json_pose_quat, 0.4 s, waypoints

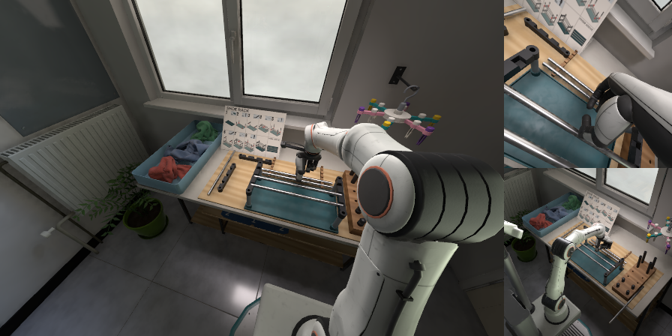R 635 133 133, -25 -1 -97, 97 4 -26, 6, tips 25 47 155, 26 86 157, 9 62 102, -14 58 91, -31 56 82. Base. Camera 20 181 731, 70 21 -68, 29 -96 0
{"arm": {"position": [0.635, 0.133, 0.133], "rotation": [0.088, -0.688, -0.714, 0.094], "gripper": 0.006, "thumb": [0.025, 0.047, 0.155], "index": [0.026, 0.086, 0.157], "middle": [0.009, 0.062, 0.102], "ring": [-0.014, 0.058, 0.091], "little": [-0.031, 0.056, 0.082]}, "base": [0.000, 0.000, 0.000]}

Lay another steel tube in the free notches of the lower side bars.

{"arm": {"position": [0.755, 0.136, 0.048], "rotation": [0.126, -0.694, -0.697, 0.127], "thumb": [0.025, 0.047, 0.154], "index": [0.025, 0.086, 0.157], "middle": [0.009, 0.062, 0.105], "ring": [-0.014, 0.058, 0.093], "little": [-0.030, 0.056, 0.084]}}
